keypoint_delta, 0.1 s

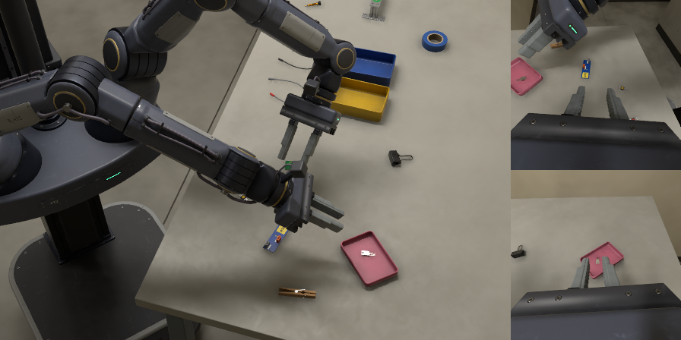R 134 1165 852, 83 54 -11, -13 0 -99, 21. L 57 1163 1007, -38 66 -65, -86 0 50, 37. Camera 1275, -1 77 64, 100 2 0

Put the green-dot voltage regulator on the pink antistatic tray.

done
